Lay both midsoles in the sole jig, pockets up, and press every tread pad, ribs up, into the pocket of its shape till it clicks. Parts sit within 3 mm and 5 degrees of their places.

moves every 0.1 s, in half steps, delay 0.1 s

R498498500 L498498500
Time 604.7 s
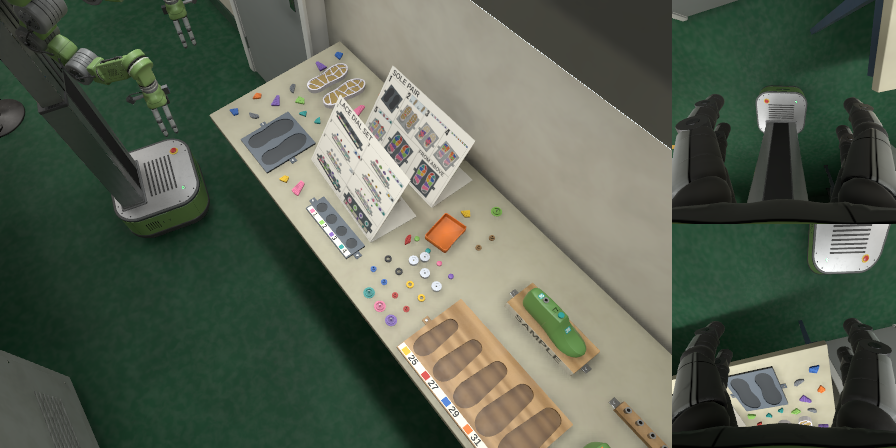C562 R317855552500600500465500594126t518426647i518574647m482574647r482426647e252819583 L320855661500600500535500406126t518574647i518426647m482426647r482574647e245807673

R502508500
R508524500
R512536499e506518499
R516542496e504512499
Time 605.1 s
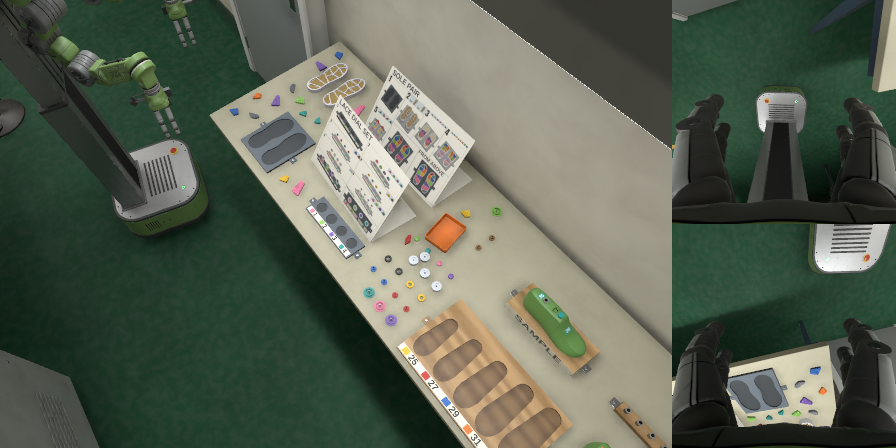C562 R319859552500600500465500594126t518426647i518574647m482574647r482426647e253821582 L320855661500600500535500406126t518574647i518426647m482426647r482574647e245807673

R516544496
R516542498
R514540499
R512540499 L496500501
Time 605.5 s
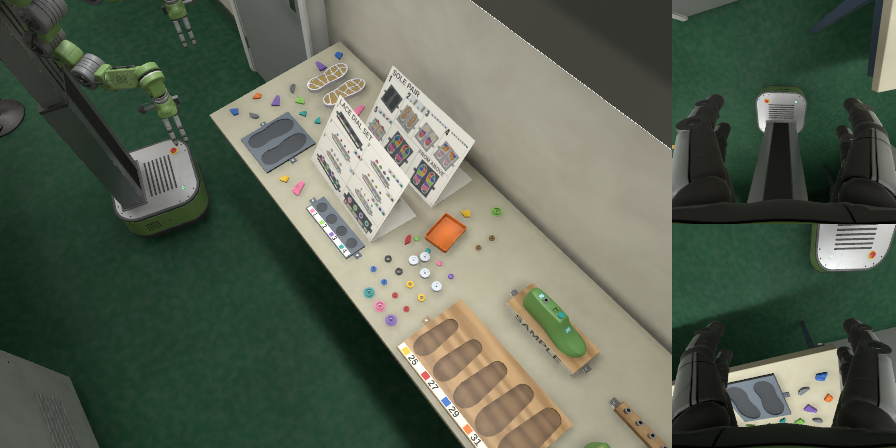C562 R323868551499600500465499594126t518426647i518574647m482574647r482426647e255824582 L320855661500600500535500406126t518574647i518426647m482426647r482574647e245807673

R508528498
R502510500
hold
hold
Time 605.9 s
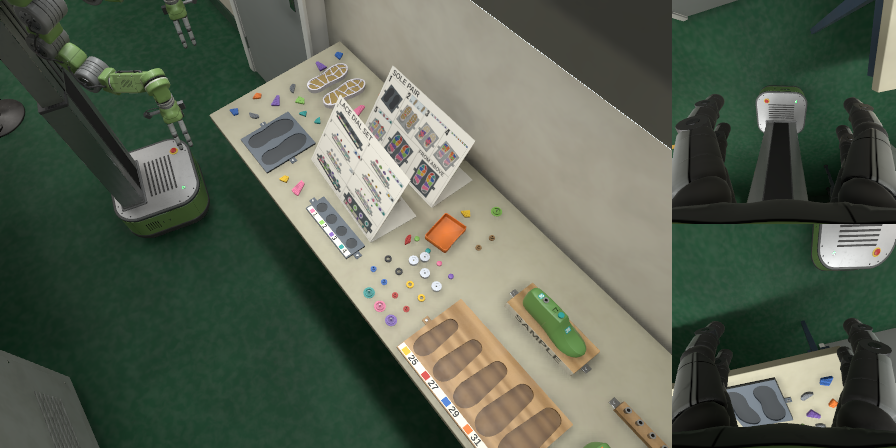C562 R325873551500600500465500594126t518426647i518574647m482574647r482426647e256827581 L320855661500600500535500406126t518574647i518426647m482426647r482574647e245807673

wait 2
R496498501
hold
R497496503
hold
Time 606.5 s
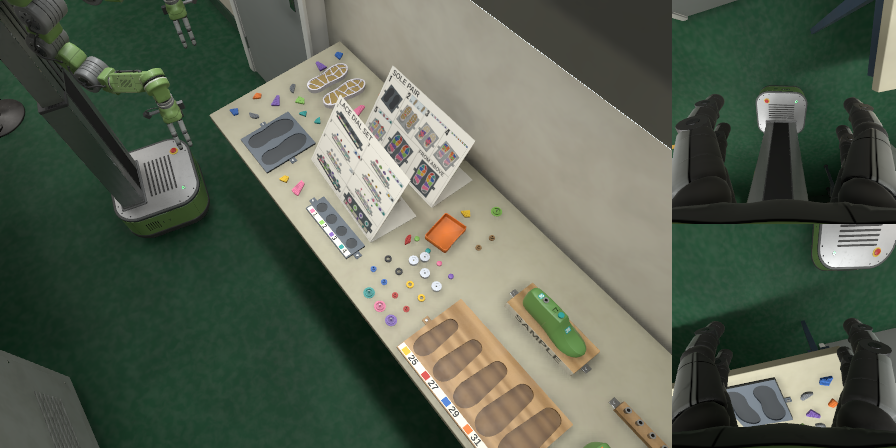C562 R325873551500600500465500594126t518426647i518574647m482574647r482426647e256827581 L320855661500600500535500406126t518574647i518426647m482426647r482574647e245807673

R496498501
hold
B502499498
B507498494
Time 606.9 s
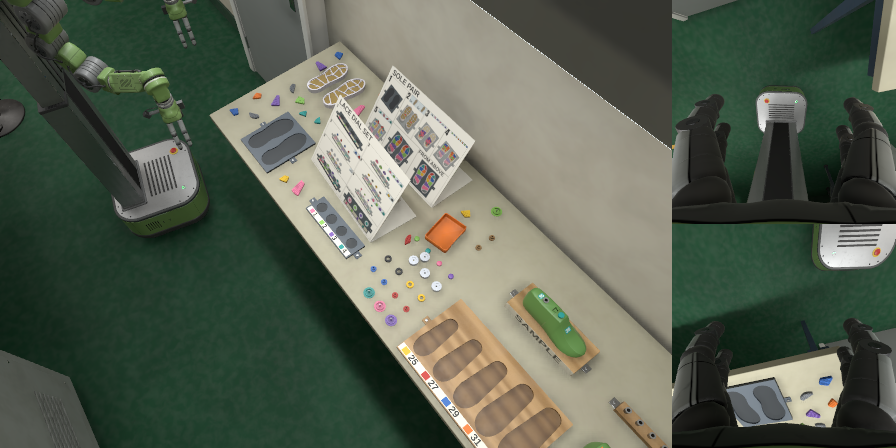C562 R324873551500600500465500594126t518426647i518574647m482574647r482426647e256827581 L320855661500600500535500406126t518574647i518426647m482426647r482574647e245807673

B515495488
B523492482
B530490477
B536488472
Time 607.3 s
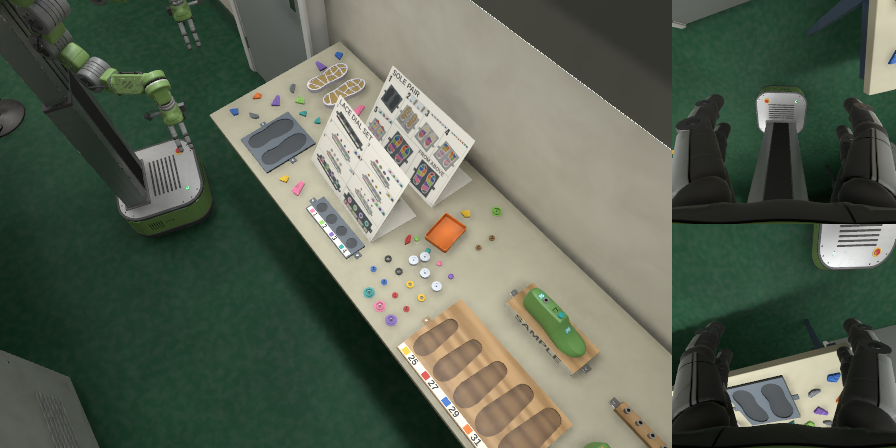C562 R329872546500600500470500595126t518426647i518574647m482574647r482426647e263827579 L330855656500600500530500405126t518574647i518426647m482426647r482574647e257807671

B541486467
B546484463
B550482460
B553480457
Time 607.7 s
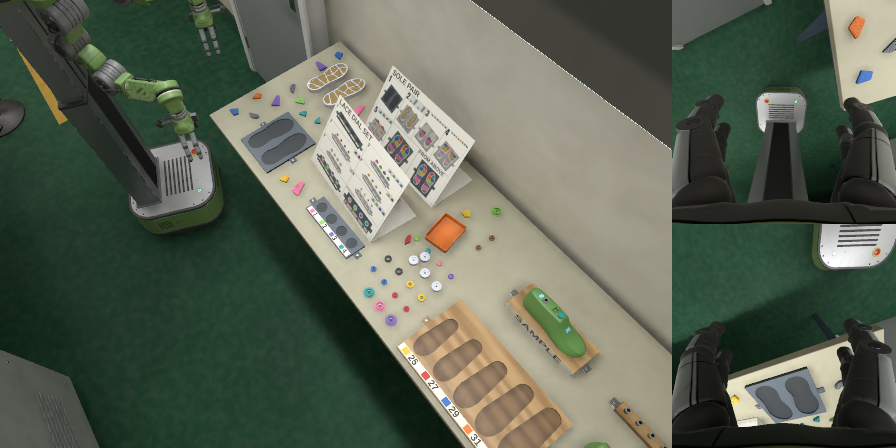C562 R340873535500600500479500598126t518426647i518574647m482574647r482426647e274827576 L351855645500600500521500402126t518574647i518426647m482426647r482574647e275807668

B555479455
B557479453
B558479453
B557479454
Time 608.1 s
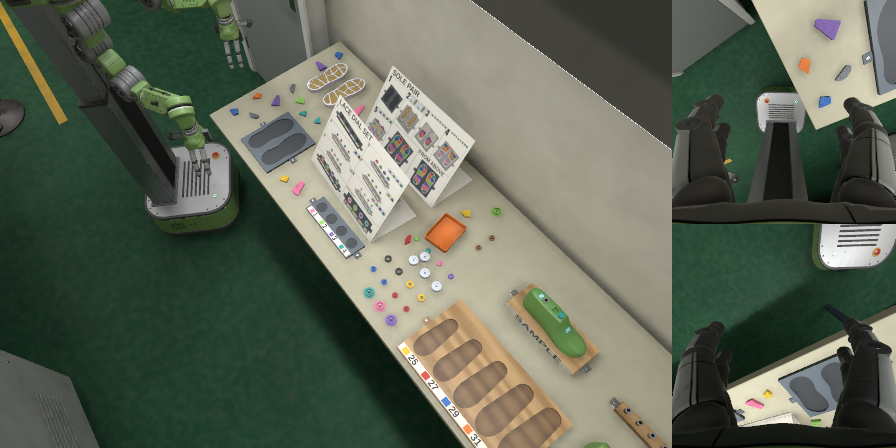C562 R352873518500600500492500600126t518426647i518574647m482574647r482426647e292827567 L378855625500600500508500400126t518574647i518426647m482426647r482574647e306807658

B554480456
B552481457
B549482460
B545484464
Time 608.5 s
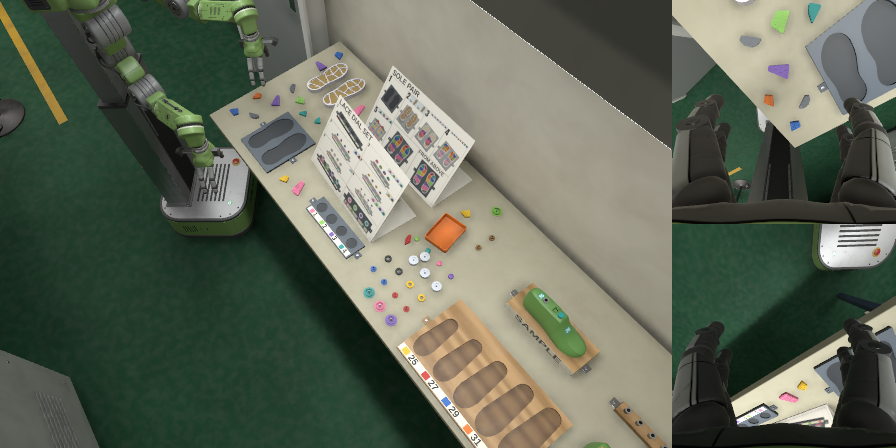C562 R362873499500600500505500600126t518426647i518574647m482574647r482426647e309827556 L402855602500600500494500400126t518574647i518426647m482426647r482574647e334807645

B539486469
B534489473
B527491478
B520493484
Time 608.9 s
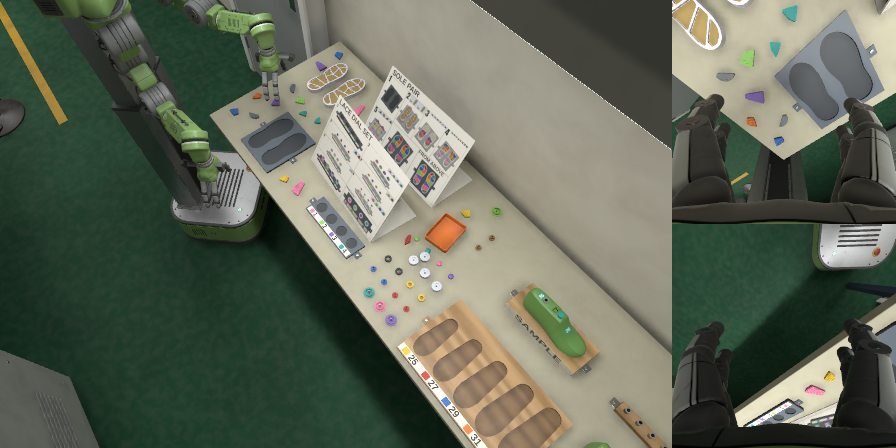C562 R367873486500600500514500599126t518426647i518574647m482574647r482426647e321827547 L417855585500600500485500401126t518574647i518426647m482426647r482574647e354807633

B513495490
B506498495
hold
hold
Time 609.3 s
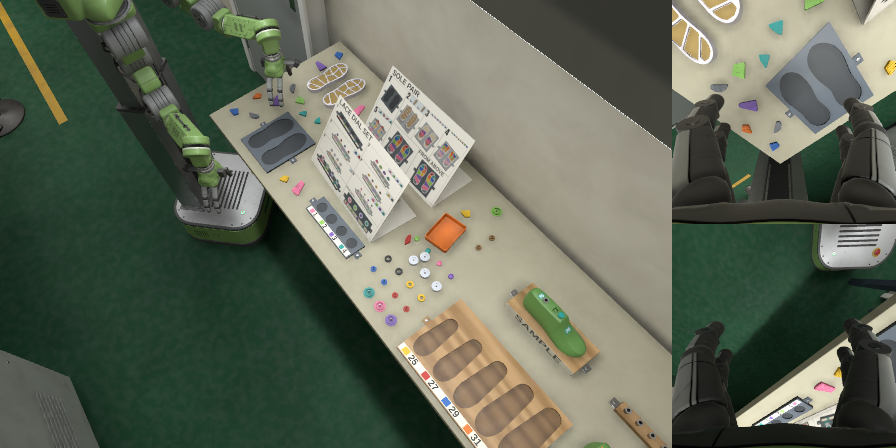C562 R368873482500600500517500599126t518426647i518574647m482574647r482426647e324827544 L420855579500600500483500401126t518574647i518426647m482426647r482574647e361807628

hold
hold
hold
hold
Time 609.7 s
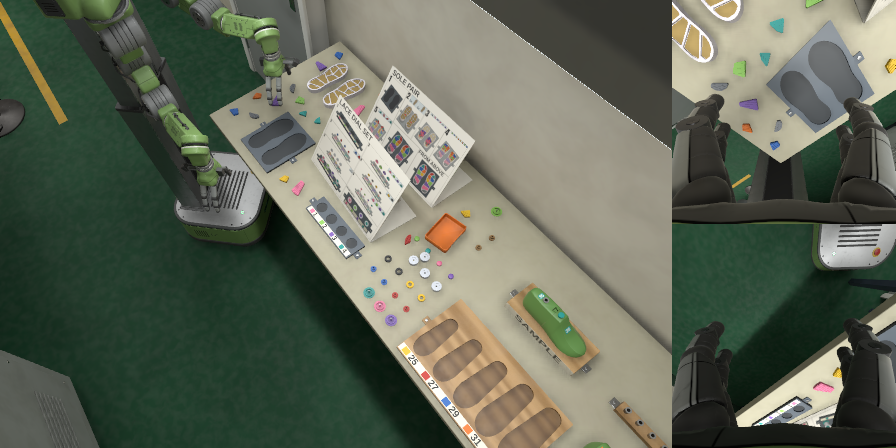C562 R368873483500600500517500599126t518426647i518574647m482574647r482426647e324827543 L420855580500600500483500401126t518574647i518426647m482426647r482574647e361807628

hold
hold
hold
L504506513500496500500t500498500i500502500m500502500r500498500
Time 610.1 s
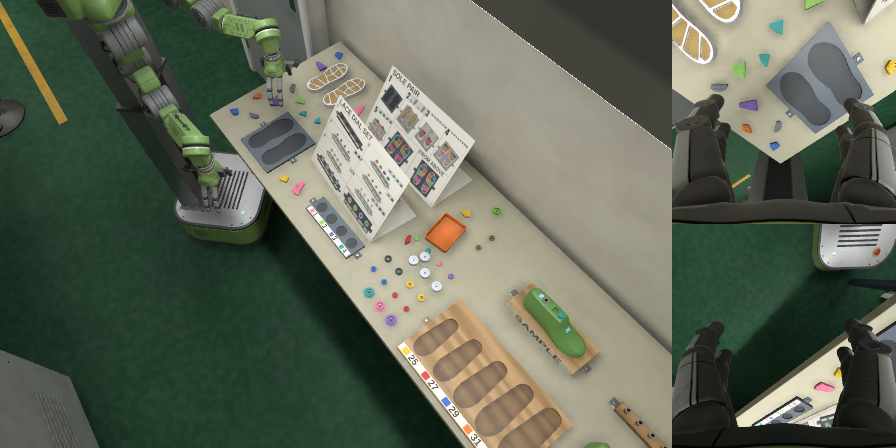C562 R368873482500600500517500599126t518426647i518574647m482574647r482426647e324827543 L420855580500600500483500401126t518574647i518426647m482426647r482574647e361807628

L512520524500490500500t500492500i500508500m500508500r500492500
L528542546500482500500t500488500i500512500m500512500r500488500
L540562567499474499500t500489500i500511500m500511500r500489500
L553578588499466499500t500492500i500511500m500511500r500489500
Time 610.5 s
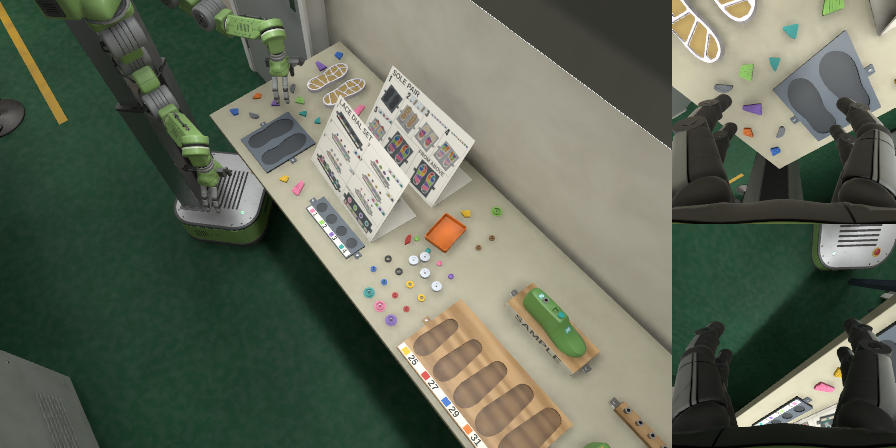C562 R368873482500600500517500599126t518426647i518574647m482574647r482426647e324827543 L425862587500600500493500400111t518564647i518436647m482436647r482564647e362810629

L560586601500460500500t500494500i500511500m500511500r500489500
L564586605501458499500t500495500i500511500m500511500r500489500
L564578605500458497500t500495500i500504500m500504500r500496500
L565560604500458497500t500493500i500504500m500504500r500496500
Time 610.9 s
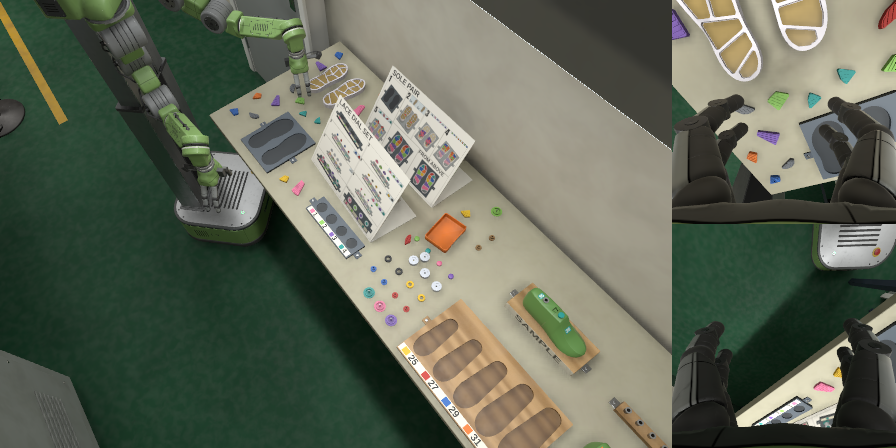C562 R368873482500600500517500599126t518426647i518574647m482574647r482426647e324827543 L438880608499600500522500402090t518555647i518449647m482449647r482551647e366818635

L563538601500458497500i500500499m500500499r500500499
L557518593500462497500t500493500i500517499m500517499r500483499
L546504578501470499500t500501500i500502500m500502500r500498500
L532498555501478499500t500500499i500502500m500502500r500498500
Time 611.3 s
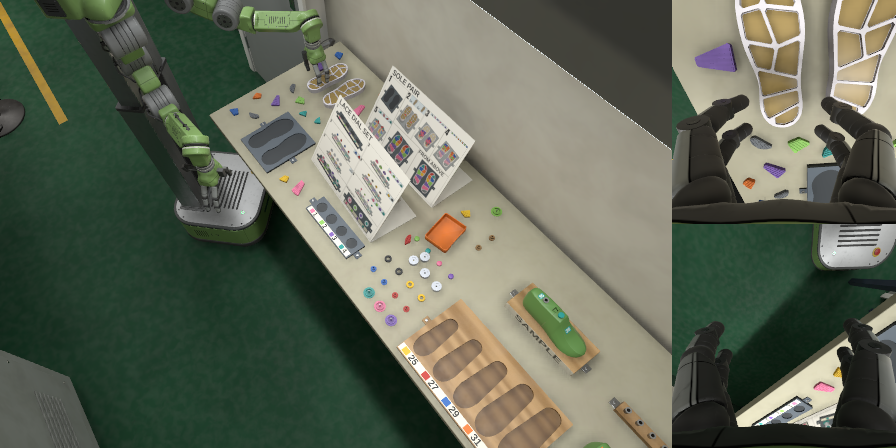C562 R368873482500600500517500599126t518426647i518574647m482574647r482426647e324827543 L452887630499600499551500414073t518548647i518458646m482458646r482542646e376819642

L518498533501486499500t500499499i500494500m500494500r500506500
L507498513t500498500i500497500m500497500r500503500
hold
hold
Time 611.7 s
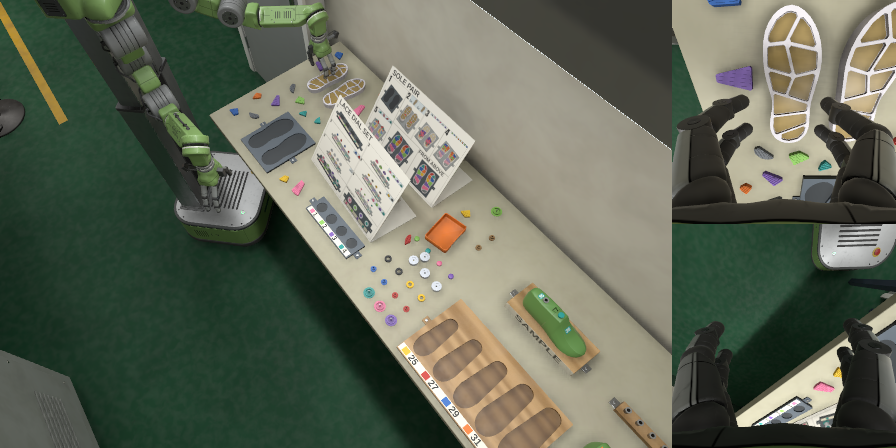C562 R368873483500600500517500599126t518426647i518574647m482574647r482426647e324827543 L455887634500600500557500418078t518547647i518453647m482453647r482547647e378819643

L499498501
hold
L497498503
hold
hold
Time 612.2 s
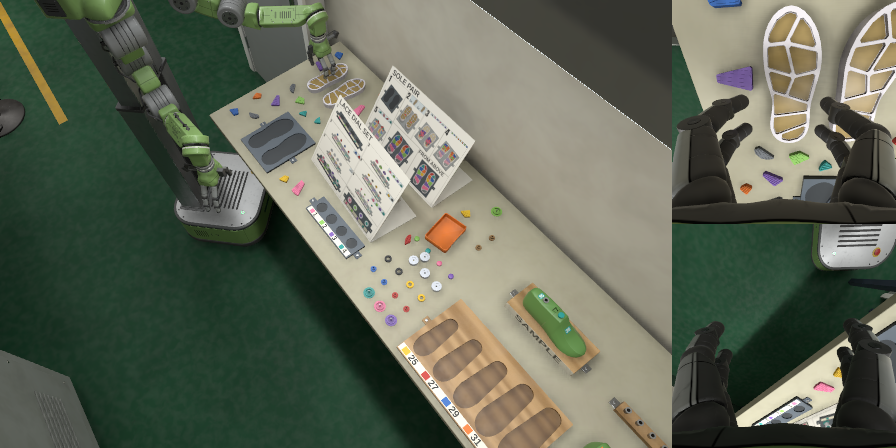C562 R368873483500600500517500599126t518426647i518574647m482574647r482426647e324827543 L455887634500600500557500418078t518547647i518453647m482453647r482547647e378819643

hold
L497504494
L494510489
L494518486
L494526486500498500500
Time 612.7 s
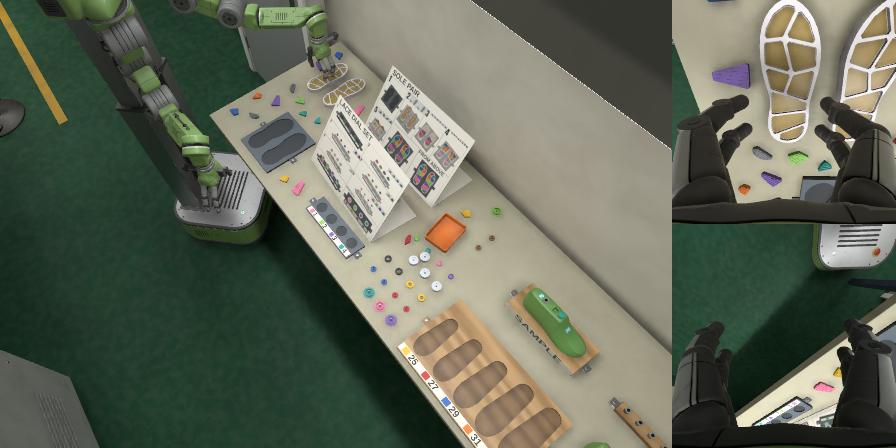C562 R368873482500600500517500599126t518426647i518574647m482574647r482426647e324827543 L454890632500600500557500418078t518547647i518453647m482453647r482547647e378820643

L496534490
L499536496
L497536500
L499530501
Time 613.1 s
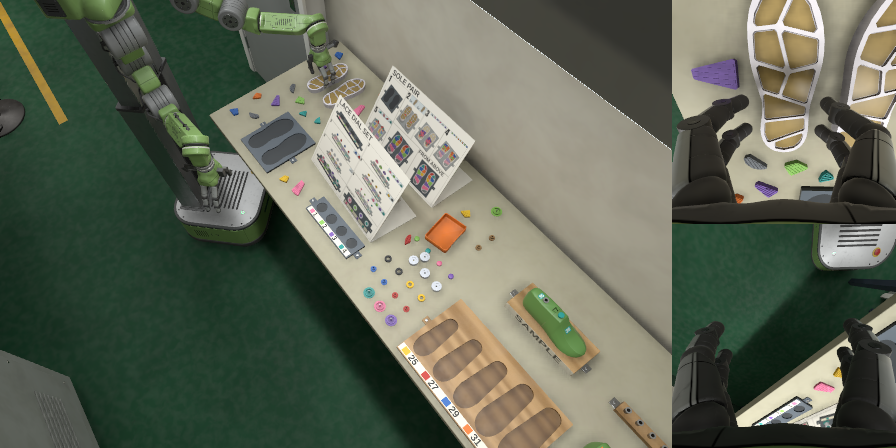C562 R368873482500600500517500599126t518426647i518574647m482574647r482426647e324827543 L454896631499600500557501418078t518547647i518453647m482453647r482547647e379821642

L499518501
L499508501
hold
L497500500
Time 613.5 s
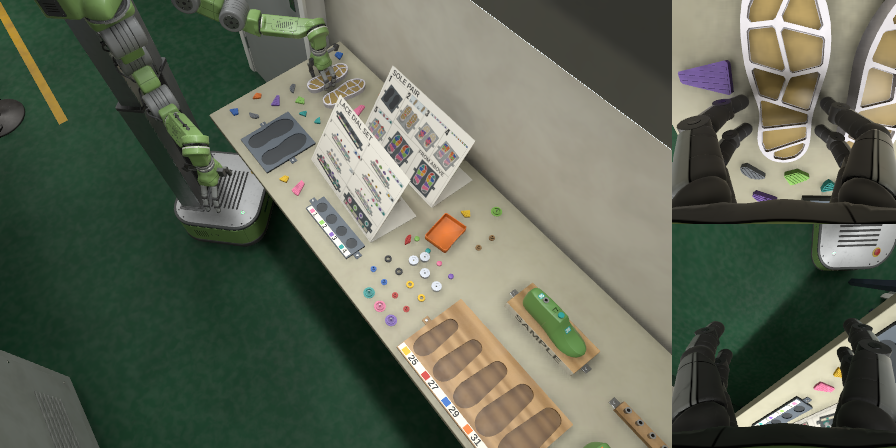C562 R368873482500600500517500599126t518426647i518574647m482574647r482426647e324827543 L454900631500600500557500418078t518547647i518453647m482453647r482547647e379822642

hold
hold
Lt500497500i500503500m500503500r500497500
L499498501500500497500t500491500i500508500m500508500r500492500
Lt500488500i500512500m500512500r500488500
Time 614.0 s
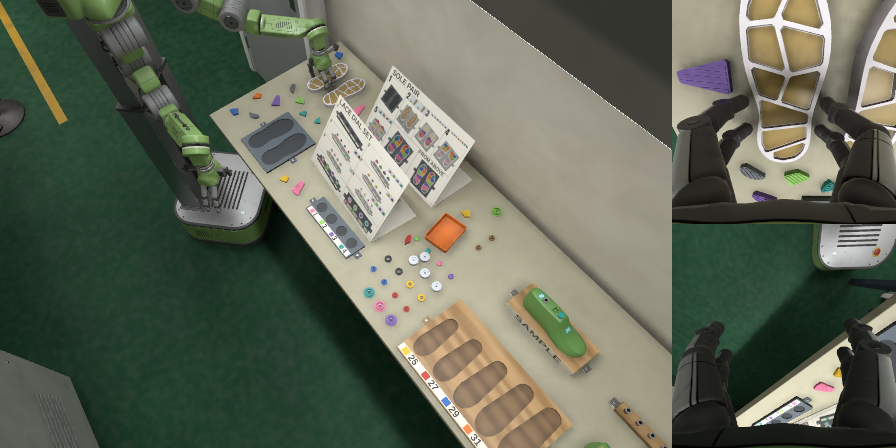C562 R368873482500600500517500599126t518426647i518574647m482574647r482426647e324827543 L454900630500600500557500418075t518546647i518455647m482455647r482545647e379822642

Lt500499500i500502500m500502500r500498500
Lt500496499i500508499m500508499r500492499
Lt500491499i500514498m500515498r500485498
Lt500485498i500521496m500522496r500478496
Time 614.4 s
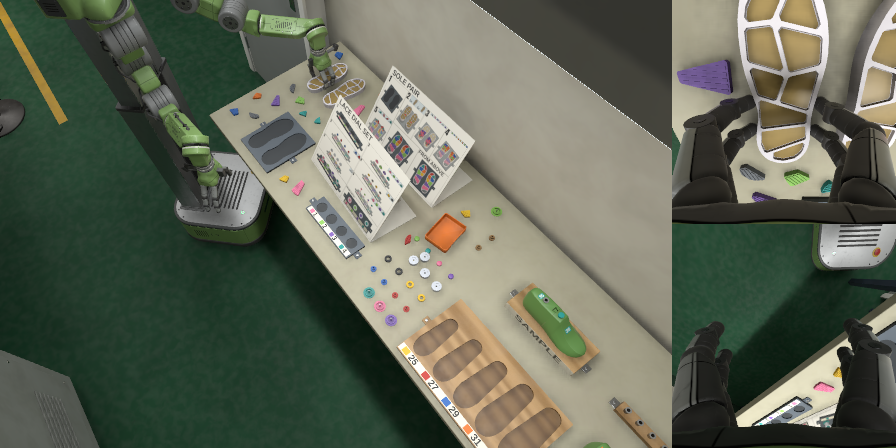C562 R368873482500600500517500599126t518426647i518574647m482574647r482426647e324827543 L454900630501600500557500418060t518538646i518463646m482461646r482538646e378823642

hold
hold
L499490501m500521496
L499478499
L493460490
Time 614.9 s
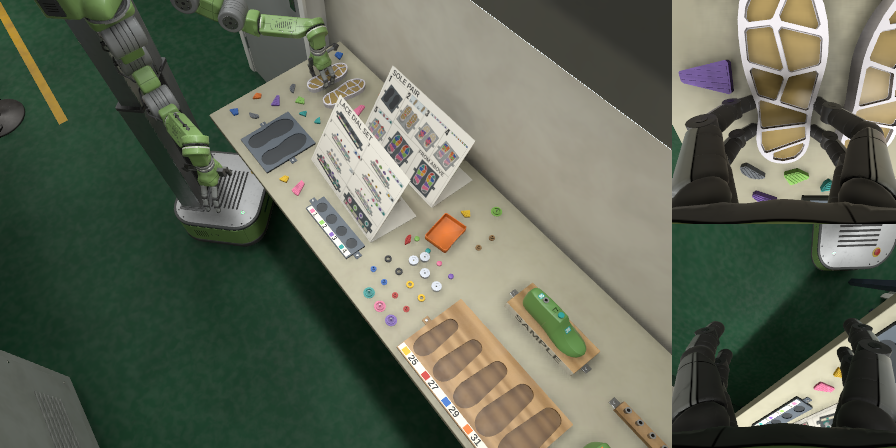C562 R368873482500600500517500599126t518426647i518574647m482574647r482426647e324827543 L454899630501600500557500418057t518537647i518464646m482462646r482537646e378823642

L485450476501500501500
L474452447
L463462422
L452478402
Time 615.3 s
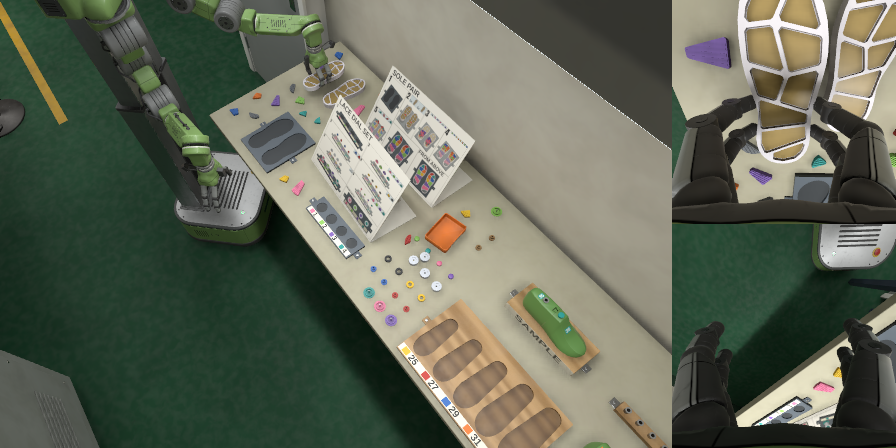C562 R368873483500600500517500599126t518426647i518574647m482574647r482426647e324827543 L450890622501600501557500418057t518537647i518464646m482462646r482537646e375821640

L445492389499500501500
L443498385
L445500383
L443500382e489496457
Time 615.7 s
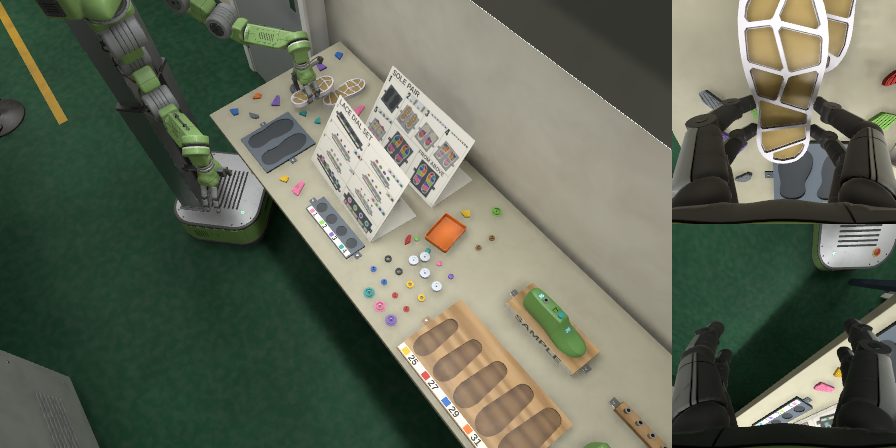C562 R368873482500600500517500599126t518426647i518574647m482574647r482426647e324827543 L437888595500600501557500418057t518537647i518464646m482462646r482537646e369822631

L443498382e492492455
L445498383e495490452
L443500385
L443498385
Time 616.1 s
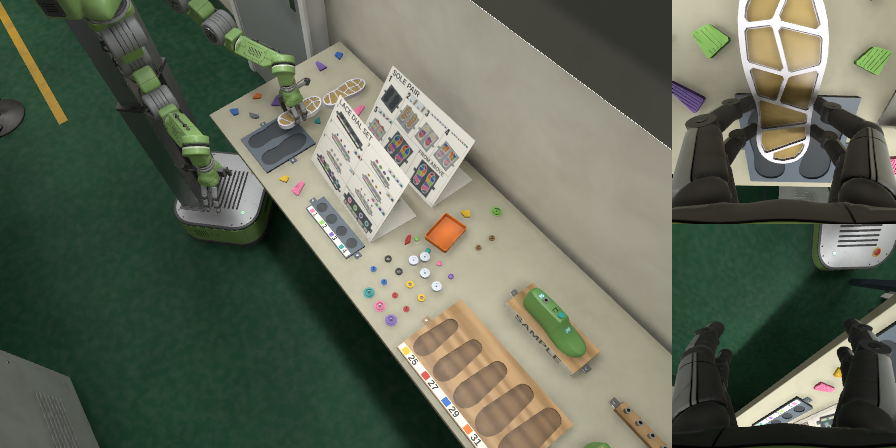C562 R368873482500600500517500599126t518426647i518574647m482574647r482426647e324827543 L427888572500600501557501418057t518537647i518464646m482462646r482537646e368821623

L446500391
L453508406
L463516425
L476522453
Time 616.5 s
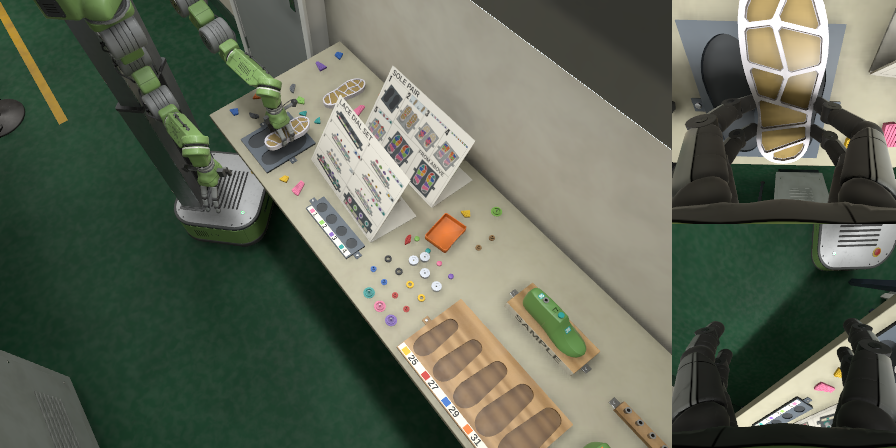C562 R368873482500600500517500599126t518426647i518574647m482574647r482426647e324827543 L416890550500600501557501418057t518537647i518464646m482462646r482537646e368818610

L487524479
L496520496
L499512501
hold
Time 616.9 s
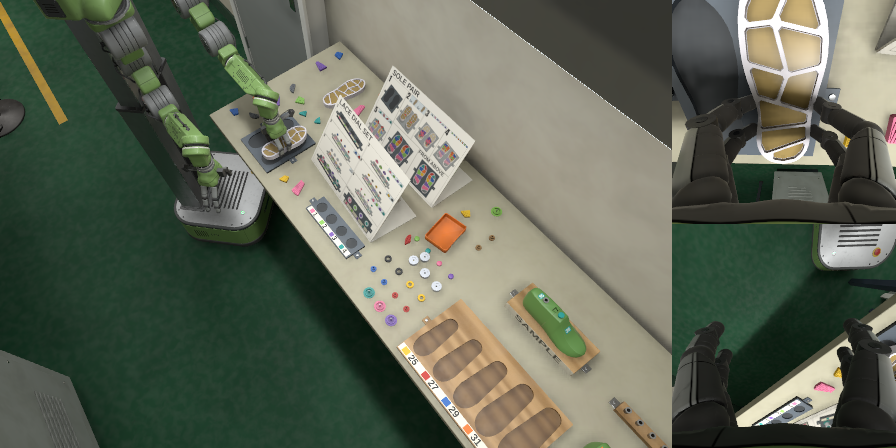C562 R368873482500600500517500599126t518426647i518574647m482574647r482426647e324827544 L414895545500600501557501418057t518537647i518464646m482462646r482537646e368818605

hold
hold
hold
L494500494
L490502487
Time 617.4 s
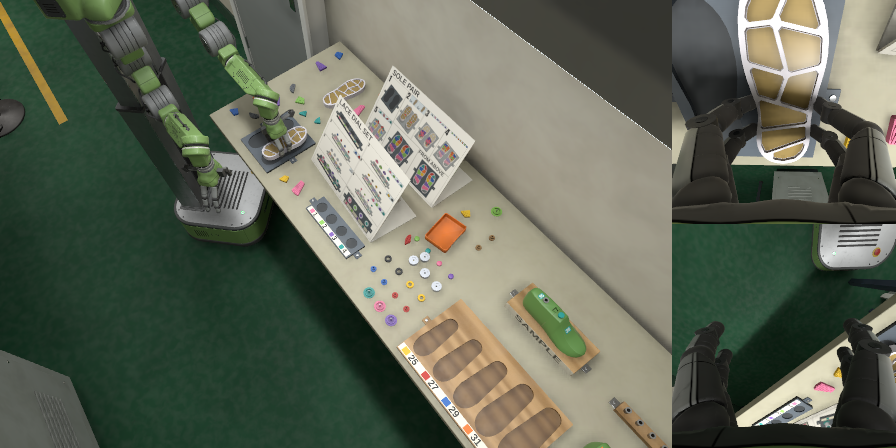C562 R368873482500600500517500599126t518426647i518574647m482574647r482426647e324827544 L414895545500600500557500418057t518537647i518464646m482462646r482537646e368818606

L492506489
L494510494
L496512499
L496512501
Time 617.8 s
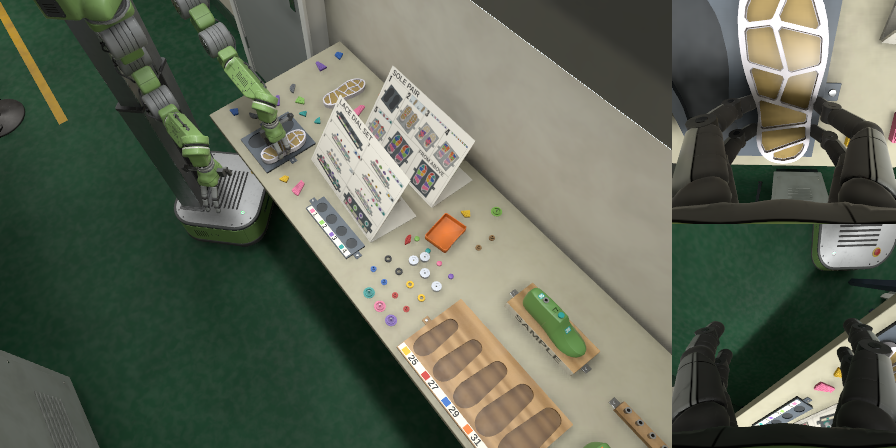C562 R368873482500600500517500599126t518426647i518574647m482574647r482426647e324827544 L413897542500600500557500418057t518537647i518464646m482462646r482537646e368817603

L497510503
L499508504
hold
hold
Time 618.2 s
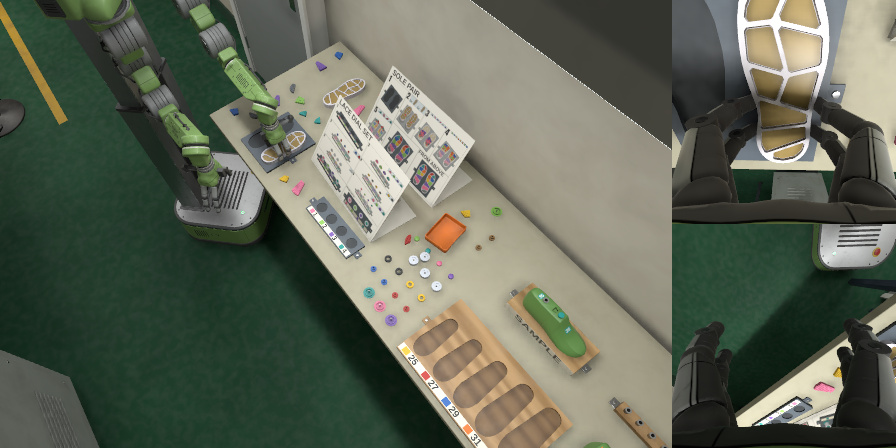C562 R368873482500600500517500599126t518426647i518574647m482574647r482426647e324827544 L412899542500600500557500418057t518537647i518464646m482462646r482537646e368818603

Lt500491498i500514497m500516497r500485497
Lt500497500i500505500m500505500r500495500
Lt500501500i500499500m500499500r500501500
Lt500501500i500499500m500499500r500501500
Lt500502500i500498500m500499500r500502500
Lt500502500i500498500m500498500r500502500
Lt500505500i500494500m500495500r500505500
Lt500506500i500492500m500493500r500508500
Lt500505500i500494500r500508500
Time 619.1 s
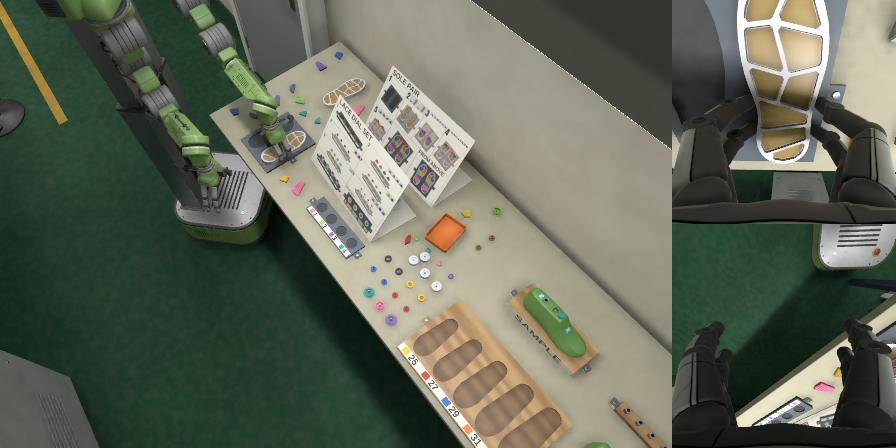C562 R368873482500600500517500599126t518426647i518574647m482574647r482426647e324827544 L412899542500600500557500418068t518542647i518459647m482457647r482542647e368818603

Lm500497500r500506500
Lr500501500
L499498501r500499500
Lr500498500
hold
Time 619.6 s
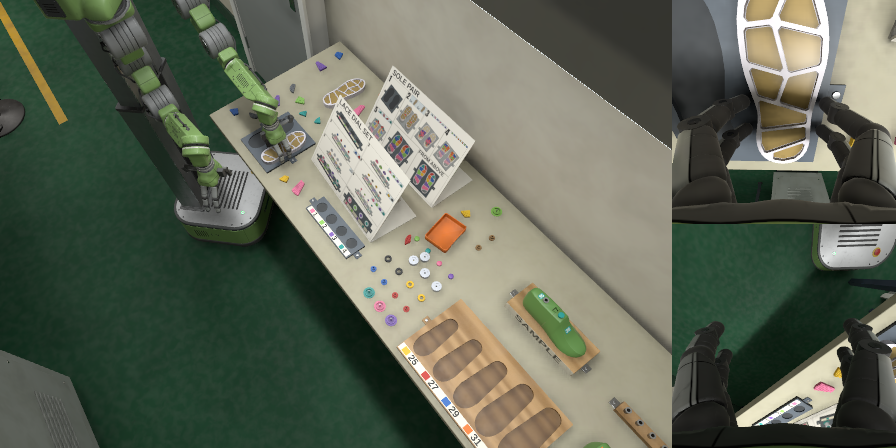C562 R368873482500600500517500599126t518426647i518574647m482574647r482426647e324827544 L412899542500600500557500418076t518546647i518454646m482454647r482547647e368818603

L499494501
L499486501
L497476503
L497464503
L497458503
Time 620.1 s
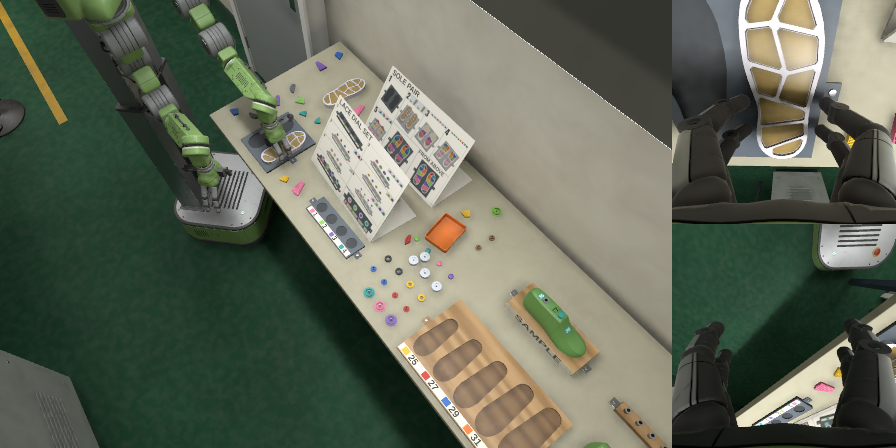C562 R368873482500600500517500599126t518426647i518574647m482574647r482426647e324827544 L412896542500600500557500418076t518546647i518454646m482454647r482547647e368817604

L500462503
L499472504
L497484503
hold
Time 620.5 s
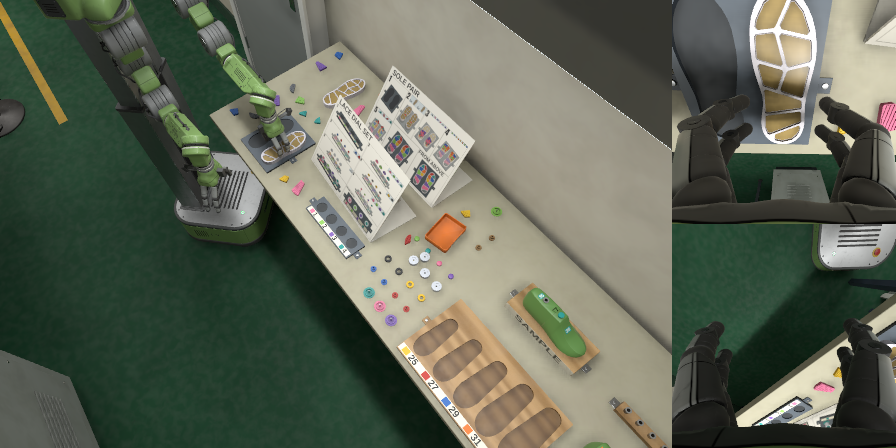C562 R368873482500600500517500599126t518426647i518574647m482574647r482426647e324827544 L412889542500600500557500418076t518546647i518454646m482454647r482547647e367816605

hold
hold
L500492503
L500480503
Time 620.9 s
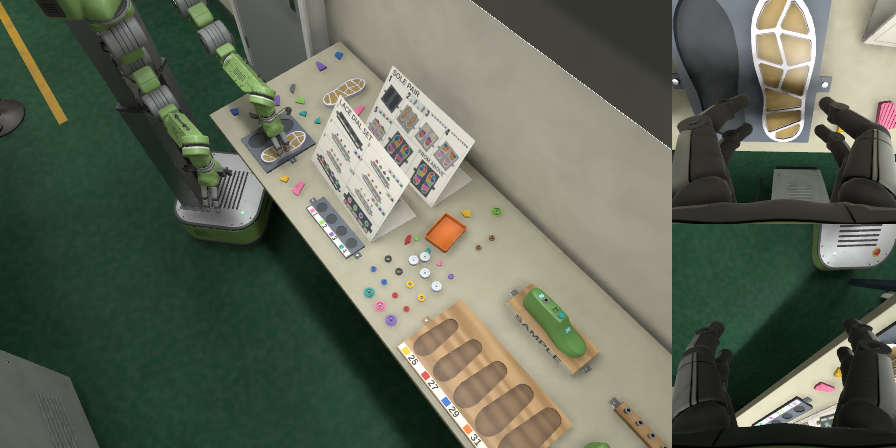C562 R368873482500600500517500599126t518426647i518574647m482574647r482426647e324827543 L412888542500600500557500418076t518546647i518454646m482454647r482547647e367816604

L497464503
L499450501
L499444501
L497446503
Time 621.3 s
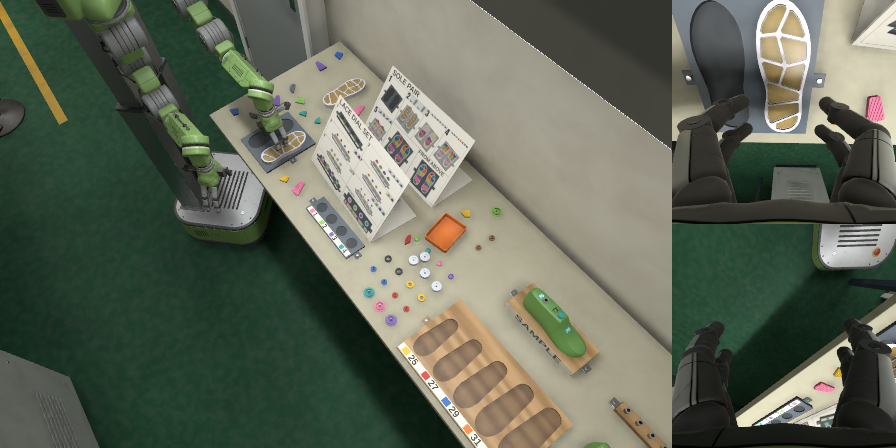C562 R368873482500600500517500599126t518426647i518574647m482574647r482426647e324827544 L413880542500600500557500418076t518546647i518454646m482454647r482547647e367815605

L499458501
L499474501
L499488501
hold
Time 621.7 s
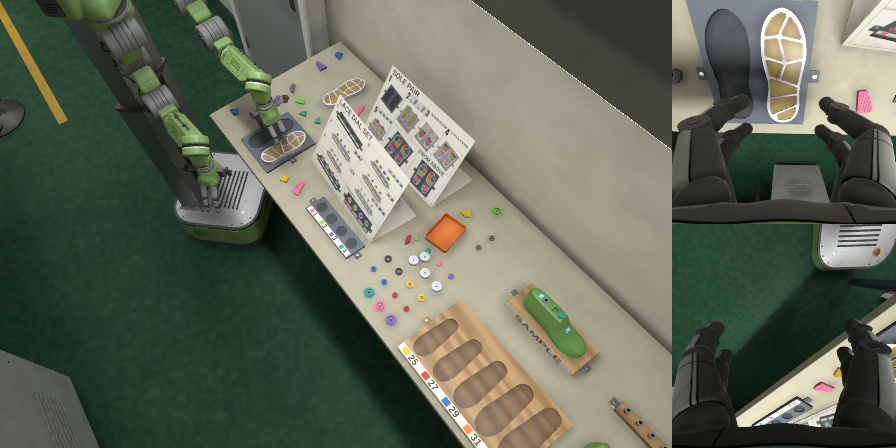C562 R368873482500600500517500599126t518426647i518574647m482574647r482426647e324827543 L412873542500600500557500418076t518546647i518454646m482454647r482547647e367812605

hold
L499498504
L499500504
R499508501e501510499 L497508503e500506500
R499524501e501526499 L497524503e501522499
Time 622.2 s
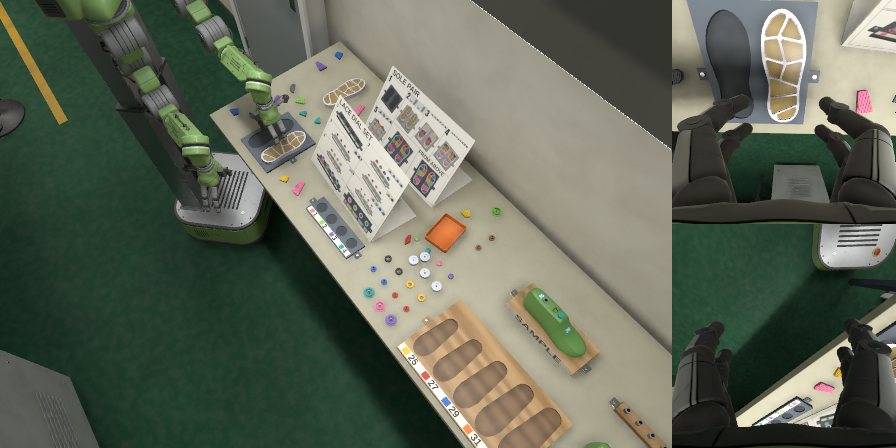C562 R368873482500600500517500599126t518426647i518574647m482574647r482426647e324827544 L412873542500600500557500418076t518546647i518454646m482454647r482547647e367812605

R499540501e500538500 L499540501e501536499
R499548501e500544500 L499548501e501542499
R500546503e500546500 L499546501e500544500
R499542504e500546500 L497544503e500546500
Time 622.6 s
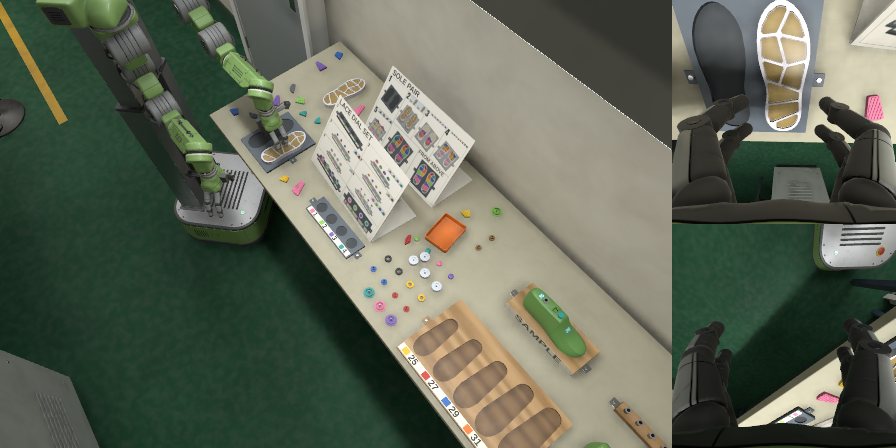C562 R368884482500600500517500599126t518426647i518574647m482574647r482426647e324837544 L412883542500600500557500418076t518546647i518454646m482454647r482547647e367821605

R497538503e501544499 L499540504e500544500
R497530503e503538497 L499530504e501538499
L499512501
hold
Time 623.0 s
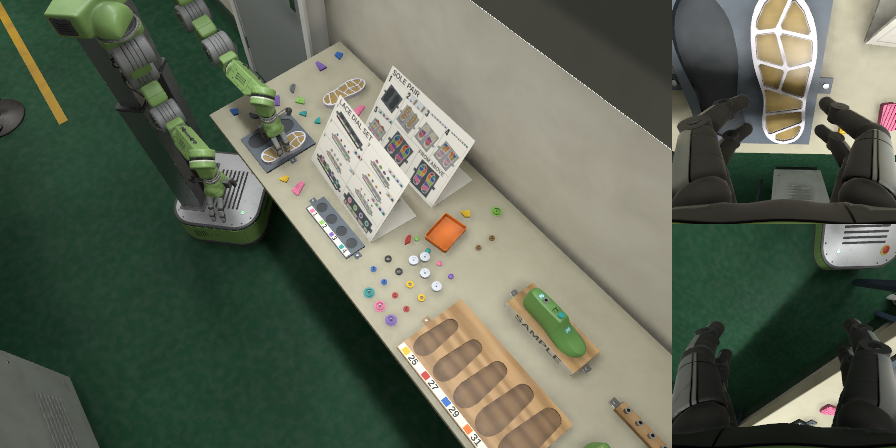C562 R368890482500600500517500599126t518426647i518574647m482574647r482426647e324845544 L412890542500600500557500418076t518546647i518454646m482454647r482547647e367829605

R499498501
hold
hold
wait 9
Rt500502500i500498500m500498500r500502500 L506498511t500501500i500498500r500501500
